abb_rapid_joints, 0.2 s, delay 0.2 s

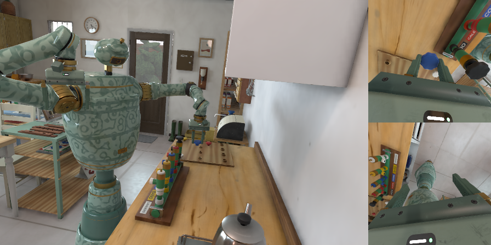R joints 150 75 -102 127 -115 154 -156, 252 -331 442, 0 0 -100, -50 -87 0, 110. L joints 105 64 -109 115 121 -97 27, 404 311 194, 0 1 -100, -80 -60 0, 41. Torso joints 445. Base. Camera 999 -735 619, -53 80 -26, 82 57 8
T_ROB_R: MoveAbsJ [150.3,75.3,-102.0,126.7,-115.3,153.8,-156.4], vmax, fine, tool0;
T_ROB_R: g_MoveTo 110.0;
T_ROB_L: MoveAbsJ [105.0,63.8,-109.0,115.1,120.6,-96.9,26.7], vmax, fine, tool0;
T_ROB_L: g_MoveTo 40.6;
Set_torso [444.6];
Set_base [0.0,0.0,0.0];

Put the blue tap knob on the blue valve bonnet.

T_ROB_L: MoveAbsJ [108.6,49.4,-107.8,115.2,126.1,-96.9,43.9], vmax, fine, tool0;
T_ROB_L: g_MoveTo 30.9;
Set_base [-0.1,0.1,0.0];
